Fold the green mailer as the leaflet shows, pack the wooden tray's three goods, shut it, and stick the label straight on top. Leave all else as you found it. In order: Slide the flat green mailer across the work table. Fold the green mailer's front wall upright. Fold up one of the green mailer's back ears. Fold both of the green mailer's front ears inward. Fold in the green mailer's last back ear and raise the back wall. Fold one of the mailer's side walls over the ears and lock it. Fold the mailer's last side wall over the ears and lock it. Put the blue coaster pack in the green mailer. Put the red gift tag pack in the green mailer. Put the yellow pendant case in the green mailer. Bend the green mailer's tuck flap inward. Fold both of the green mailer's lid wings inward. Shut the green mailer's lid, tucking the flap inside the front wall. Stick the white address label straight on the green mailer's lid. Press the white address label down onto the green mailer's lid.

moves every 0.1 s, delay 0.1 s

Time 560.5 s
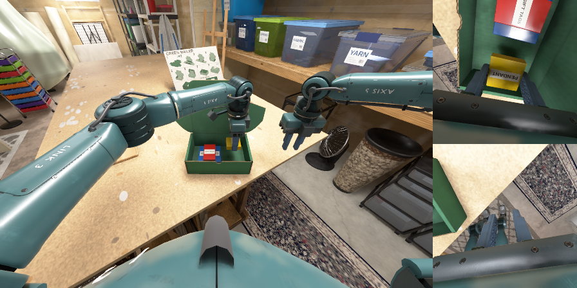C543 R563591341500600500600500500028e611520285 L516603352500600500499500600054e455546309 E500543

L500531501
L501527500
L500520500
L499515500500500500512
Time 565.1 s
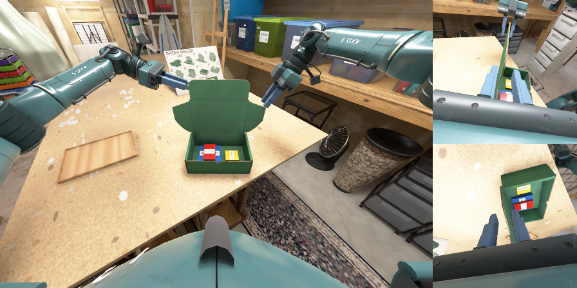C543 R540567372455589500501500400025e590519301 L477550371594533501501501400025e404542300 E500543

R490518498 L517507499
L505502500
L500500500
L500500499502500499500
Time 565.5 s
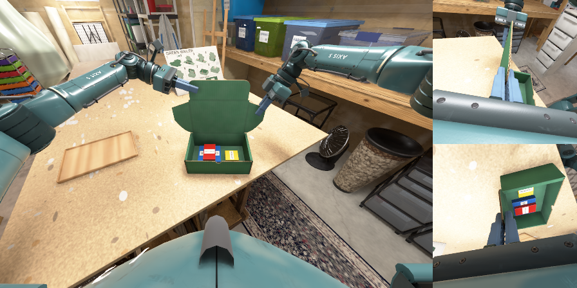C543 R537574371455589501501501400003e590521301 L483552371594534501500501400003e406543300 E500543

L500500496513500499500
R500499501 L500501493526499500500
L499503491535499500500
R500499500499500501500 L499505490539500500500
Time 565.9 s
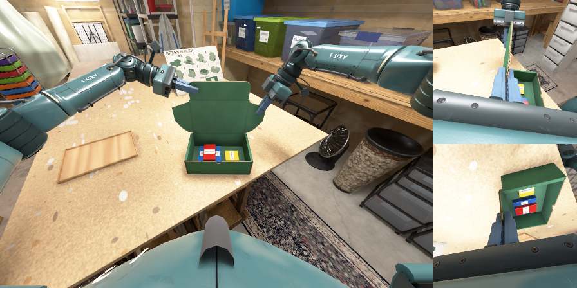C543 R537574372455589501501501400003e590521301 L483553369594533510501527404002e398546295 E500543

R500500500 L499507491541500500500
L499509492541499500500
L499510493541499500500
L499511495542499500500
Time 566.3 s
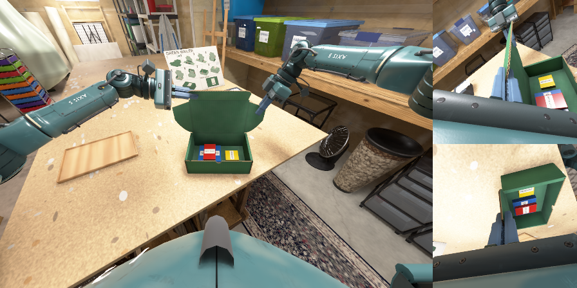C543 R537574372455589501501501400003e589521301 L484556364594521527500578437003e390557287 E500543

L499512497542499500500
L499512498542499500500
L500513500542499500500
L500511502538499499527
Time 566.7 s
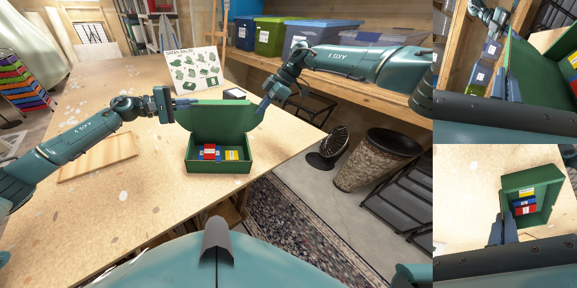C543 R537574372455589501500501400003e589521301 L483561362594502534500600495002e393575281 E500543

L500505501519498499500
L499499500498498500500
L492498496488500501500
L482497492487500500500
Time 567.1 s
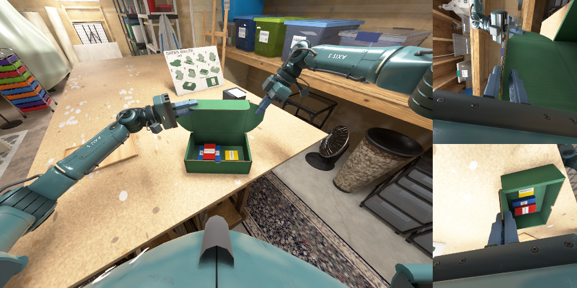C543 R537574372455589501501501400003e589521301 L483562363594494535500599516021e395579280 E500543

R500499500499500500500 L472498489492500500500
L467500488499502502500
L472499494510510510500
R500500500 L481497501521518518500
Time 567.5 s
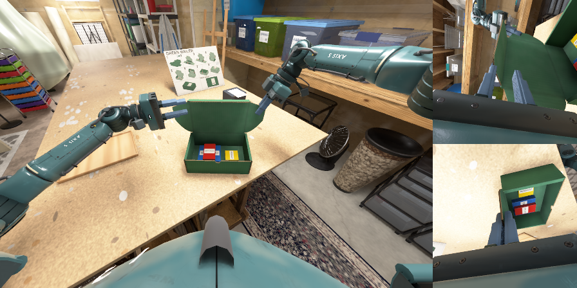C543 R537573372455589500501500400003e589521302 L471562358595501532497600506029e386573275 E500543

L486496505526522523500
L486497505525523524500
L485495504525523524500
L486496504526523524500
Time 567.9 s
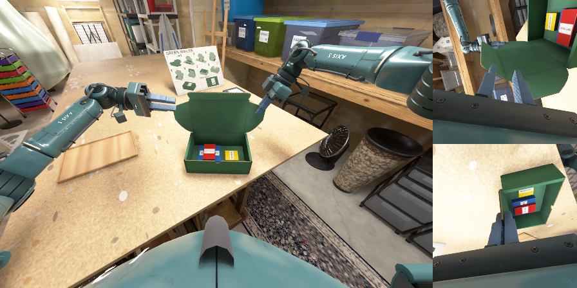C543 R537574372455589500501500400003e589521302 L464560360597523508476588542029e391566285 E500543

L486497504526522524500
L486497505525522524500
L488499508525523524500
L492501511526523523500
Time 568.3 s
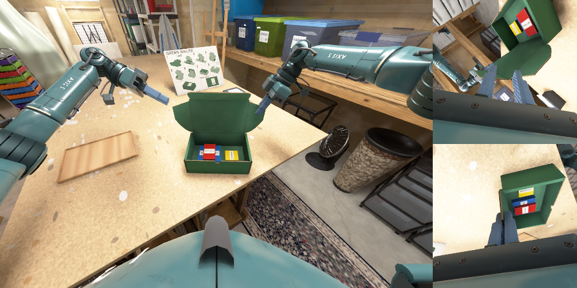C543 R537573372455589500501500400003e589521302 L457559362579561491472547584029e402547298 E500543

L497503513526522523500
L501505515524521522500
L503506515518515517500
L505508514511509510492
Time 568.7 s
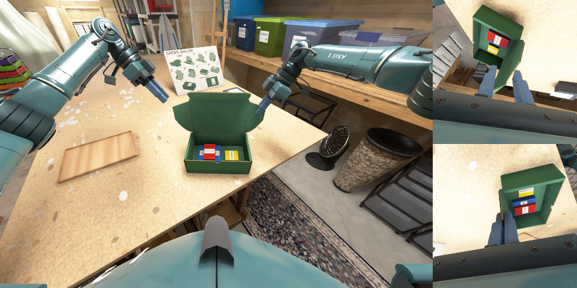C543 R537573372455589500501500400003e589521302 L456560368551586497494507600029e410539302 E500543

L509516508505504504500
L513526503502501501500
L515531500
L515528500500500500478
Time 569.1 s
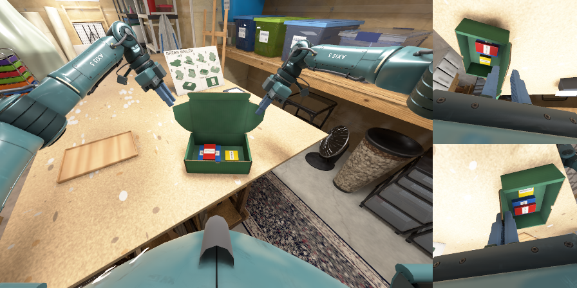C543 R537573372455589500501500400003e589521302 L460569371545589501499500600021e412543303 E500543

L509517500
L503505500
hold
hold
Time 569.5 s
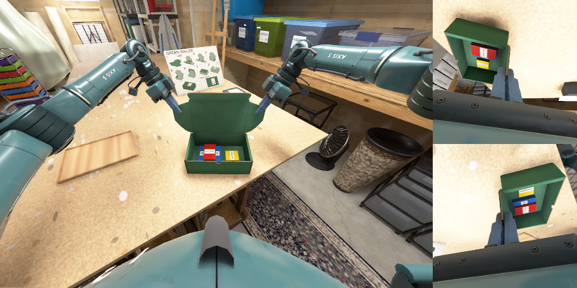C543 R537574372455589500501500400003e589521302 L464575371545589501499500600003e412545303 E500543

hold
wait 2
R500500495500515500500 L501500495500485500500
R500500490500530500500e525479479 L503500490500470500500
R497499486500538500500 L505500487500462500500
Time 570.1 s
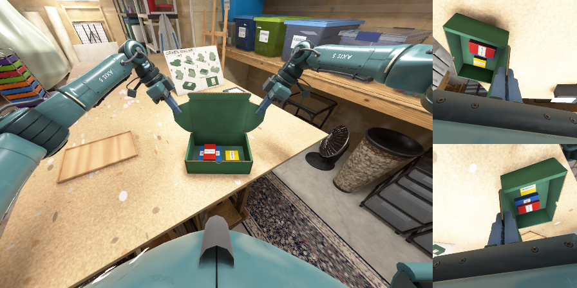C543 R537574370455589507485501401003e592520300 L464575370545589507484500599002e409546302 E500543

R495499487500542500500 L506500487499459500500
R492499489499543500500 L508500489499457500500
R490499490499542500500e476455487 L509500489499457500500
R489499491500539499500 L509500491500461499500
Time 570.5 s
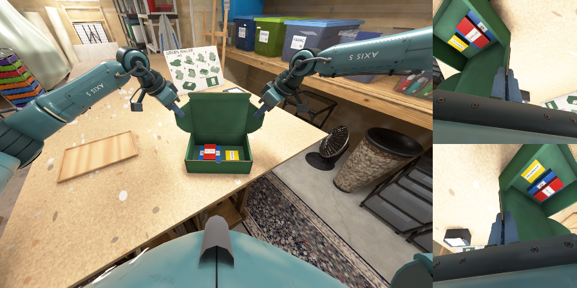C543 R534573364469589535425500434003e594501289 L467574364529589535424500565002e399547296 E500543

R489499493501536499500e456460492 L510501493501464499500
R491501494502533500500e463474496 L510502493502467499500
R492503493505529501500e472484498 L509503493505471499500
R492503492507527501500e477490499 L508504492507474498500
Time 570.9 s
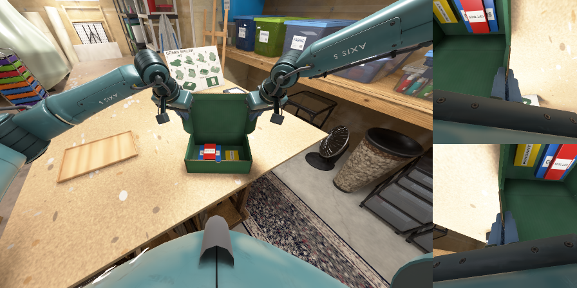C543 R530574361490586549403501477003e578488286 L472575361510587549402499521002e403547299 E500543

R493505490510523502500e480493500 L506506490510478498500
R495507489513517502500e486497501 L504509489514483498500
R497509487516514502500e495505506 L503511488516486498500
R498512486518509502500e507518515 L501513487518491498500
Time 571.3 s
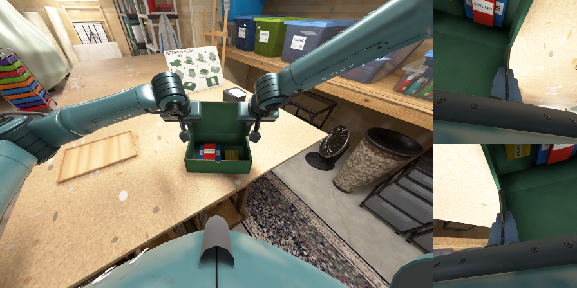C543 R528577356503574567400499505003e572486287 L475578356497575567400502494002e405550300 E500543

R500514486520505501500e514529523 L499515486521495499500
R500513488518502501500e513533523 L498514488519497499500
R500510492513501501500e508527517 L498511492513499500500
R501508495510500500500e505522513 L498508495510500501500e498499499
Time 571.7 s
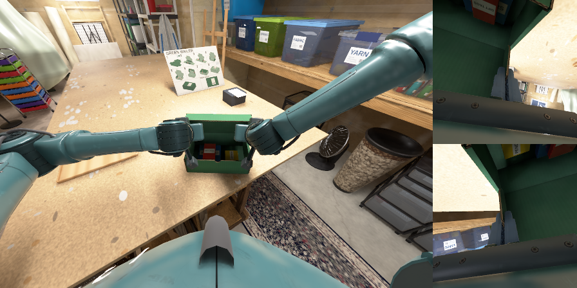C543 R527582350504554584400496507003e577499296 L475583350496554584401506492002e402557297 E500543

R501507496508500500500e504520512 L501507495509501501500e502476506
R501507496508500500500e504522512 L502507495508501501500e509450512
R501507495508499499500e502522511 L502508494508501501500e522433515
R500506495507498499500e501517508 L498506496507500501514e526441511
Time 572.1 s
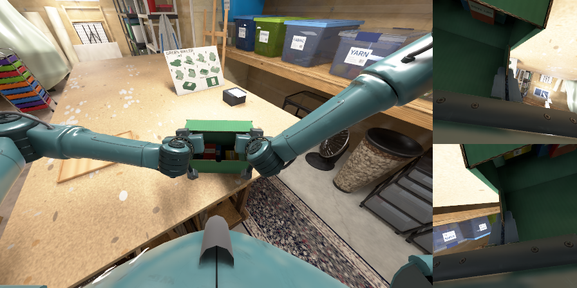C543 R528585349503542591400495506003e578508301 L475586348497542591400506494002e406538301 E500543

Le516469505
L498500500
hold
L500498496500501502500
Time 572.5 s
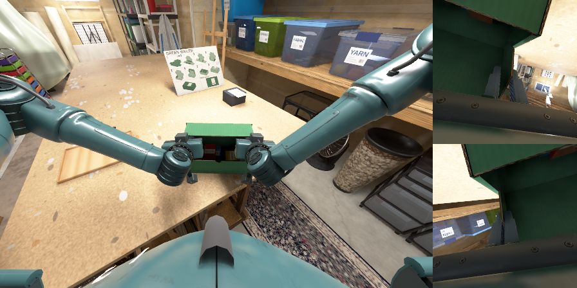C543 R528586348503539592400496505003e578510302 L474587348496539592400505494016e410530302 E500543

L499494488500503503500
L497491482500504503500
L494492482500503503500
L486493488498505503500e482487487
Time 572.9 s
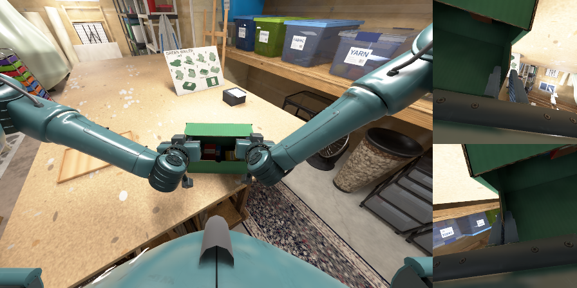C543 R528586348503539592400496504003e578510302 L473584341499539592400501499016e407528300 E500543

L472493495493510505500
L467488499488516508500
L473481500484520510500
L482475499482523511540
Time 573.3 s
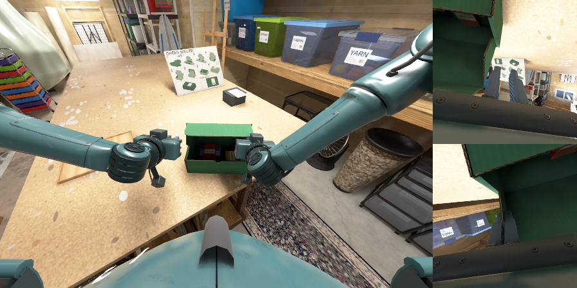C543 R528586348503539592400496504003e578510302 L461579340513554583403491521016e387517281 E500543

L493473499483522510540
L502474500486520508540e497477476
L505475501486519508540e501488489
L514479501484521510536e508495508
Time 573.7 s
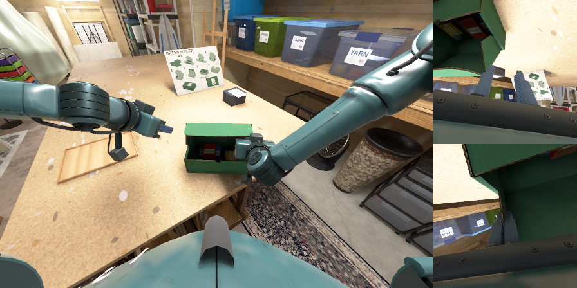C543 R527585348502539592400496504003e578510302 L460566340527574562415488552045e383507268 E500543

L525484501482525512500e522493526
L535490502479528513500
L540496502478529513500
L543500501478530513500
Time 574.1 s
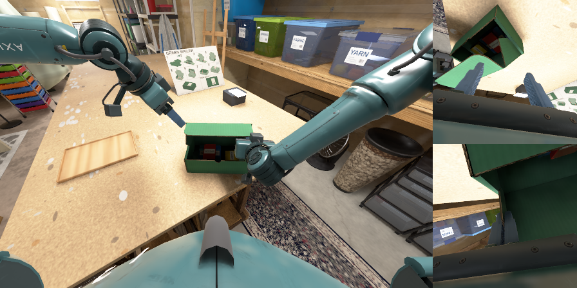C543 R527586348503539592400496504003e578510302 L473561341529593524445495583072e397504283 E500543

L542501502478530513500
L540500503479529512500
L536500503481526511500e574510530
L535501503484523510500e577512521
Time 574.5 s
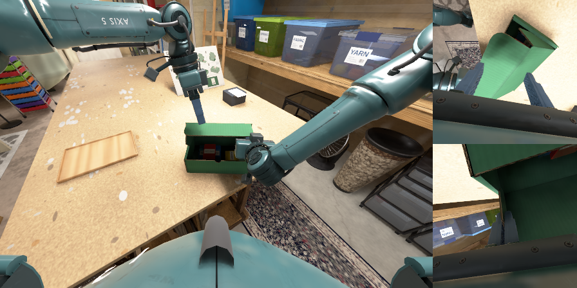C543 R527586348503539592400496504003e578510302 L489561342516598487479516597072e419506298 E500543

L536505503488517508500e573517513
L533511503493511505500
L522520502497505502500
L511526501
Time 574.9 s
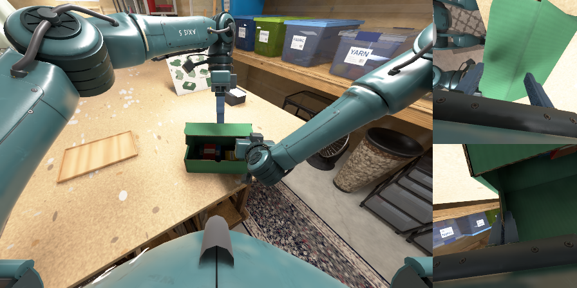C543 R527585348502539592400496504003e578510302 L504567343501595469500531595072e452515305 E500543

L503523502
L500516501
L500508501
hold
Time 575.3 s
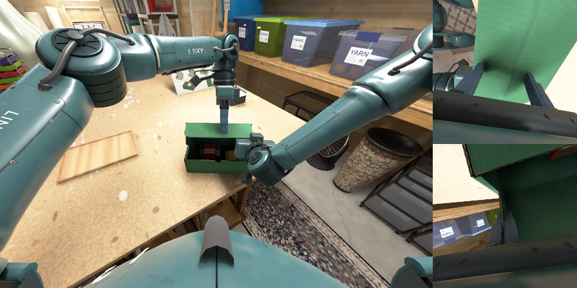C543 R527586348502539592400496504003e578510302 L505573343501595469500531595073e453518306 E500543

hold
hold
R501500501500501501514
hold
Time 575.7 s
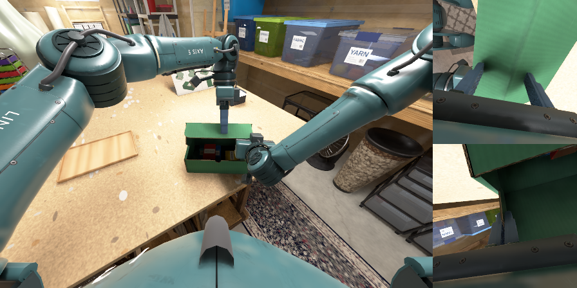C543 R528586348503539592400496505008e578510302 L505573344501595469500531595073e453518306 E500543

hold
hold
R500499498500499500500
R500495489500499498500e508501499
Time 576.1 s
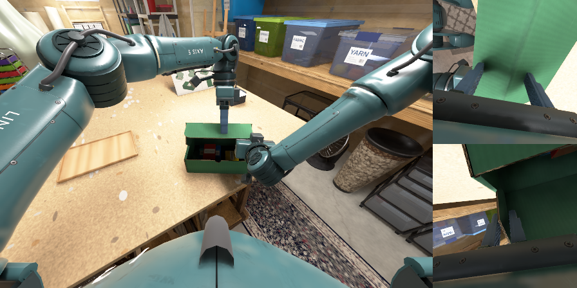C543 R528585348502539592400496504017e578510302 L505573344501595469500531595073e453518306 E500543

R501491481498498497500e515501496 L500503500502500501495
R504491481492495497500e524492487 L499504500507501500500
R513494487486493498500e541489476 L499505499510501500500
R529499497480493499500e564498462 L499505499511501500500
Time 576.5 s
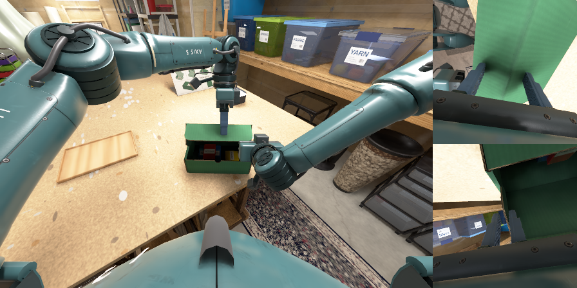C543 R530582340498549587400501498018e589508296 L505575343500597477501523597068e449515306 E500543

R541503509477494500527e571509454 L500506500511501500500
R533511525476494506500e552521465 L500504500507501500500
R520516539475495511500e529526484
R511517545476496513500e509527503
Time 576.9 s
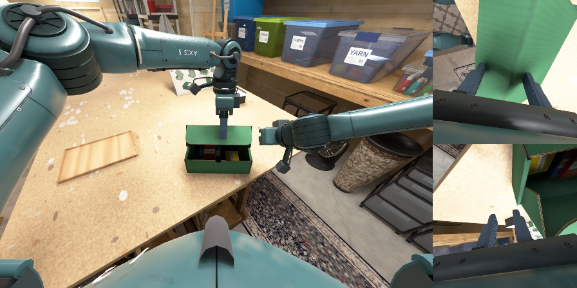C543 R543586351487576564401491490038e612516283 L505576343500599488502512599068e445512305 E500543

R504515546477497513500e496529517
R500515544478497513500e487534525
R496515537480496512500e479533529
R492515531482496511500e472527529
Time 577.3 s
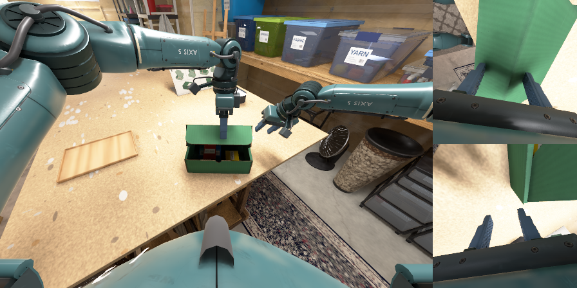C543 R544592370468588535405469493045e607529292 L505576343500599487502513599068e445512305 E500543

R489514528483497510500
R480514519483497510500
R468515509481497511500
R461516502481498511500
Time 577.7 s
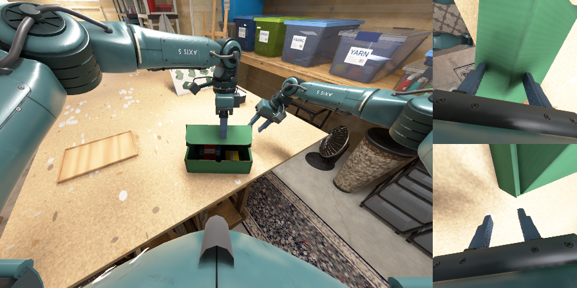C543 R535598378453588508412452499045e589540304 L505576343500599487502513599068e445512305 E500543

R455520499488499507500
R453524497 L500501501501500500494
R468517493 L500506500510500500500
R489507490 L500511500522500500486
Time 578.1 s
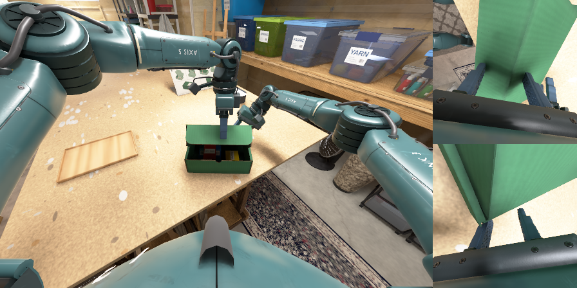C543 R517607376447585498415447503045e575547309 L505577343500600493502507600063e444511304 E500543

R501500493 L500515499530500500500
L500516499535499499489
L500516500536499499500e512465479
L500515500533500499495
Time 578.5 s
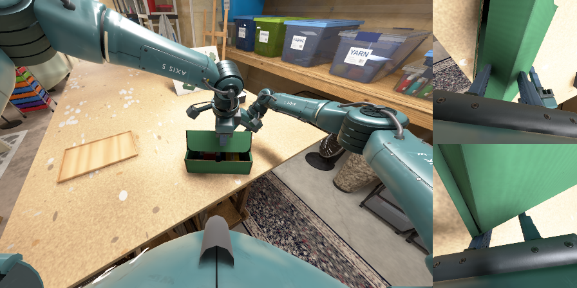C543 R517607375447585499415447503045e578547308 L505583343500591542501458591046e443497297 E500543

L500514499527500499500e525488490
L500513498520500499500e516505502
R500501499499500500500 L500512497
L500511497501499500500
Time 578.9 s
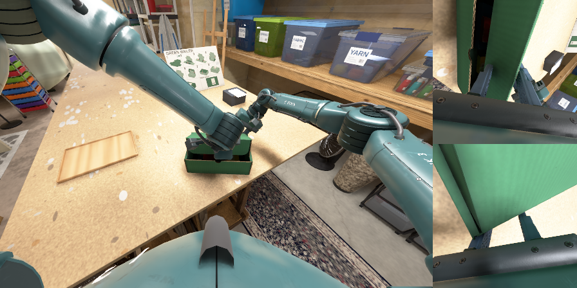C543 R517607374447585499415447503045e578547308 L505589341502574567502433574044e450495295 E500543

L500510497494499500500
L501510496488500500522
L500511492481500500500
L500514487476500500500
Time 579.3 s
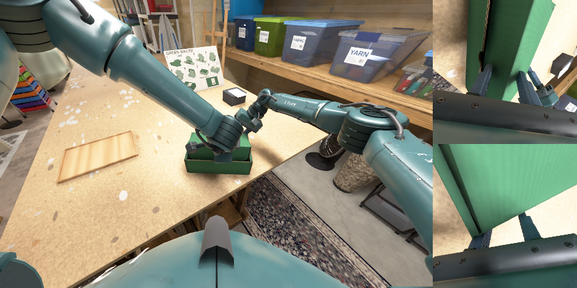C543 R517607374447585498415447503045e578547308 L504593338501584554502446584053e447498297 E500543

R501500500 L501516489483499500500
L501517493
L501518497498500500500
L501519498
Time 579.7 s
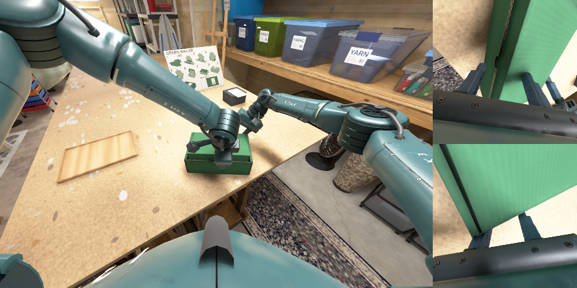C543 R517607374447585498415447504045e578547308 L504600334501591541501459591066e446503300 E500543

L500515499
L500511500
hold
hold
